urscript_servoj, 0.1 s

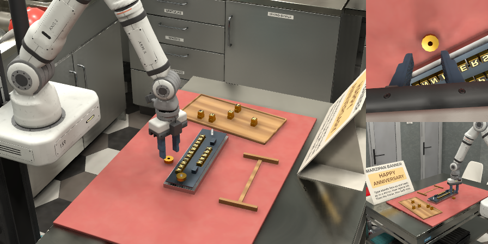R joints -10 30 126 -1 23 34, 474 69 938, 1 -1 -100, 39 92 0, 42. Torso joints 587. Base. Camera 1153 -1273 1982, -36 77 -53, 91 41 -2
servoj([-0.1679, 0.5275, 2.1971, -0.0193, 0.4097, 0.5904])
rq_move(158)
set_torso([0.587])
set_base([0.000, 0.000, 0.0000])

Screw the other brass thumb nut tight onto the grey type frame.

servoj([-0.1928, 0.5463, 2.2195, -0.0195, 0.3669, 0.4849])
